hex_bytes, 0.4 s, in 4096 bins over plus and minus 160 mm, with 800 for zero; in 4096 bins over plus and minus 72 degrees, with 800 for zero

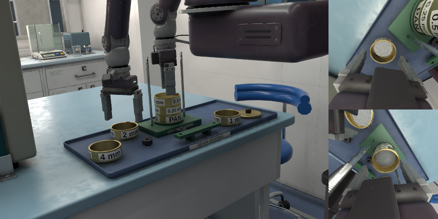R -1 215 1027, 0 100 0, -13 0 99, 94. L -141 280 960, 0 100 1, 92 1 -39, 94. Base. Camera 351, -2 27 96, 100 6 0

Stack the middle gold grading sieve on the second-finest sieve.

5E45C07D3800800800000800800800800800800000800800800
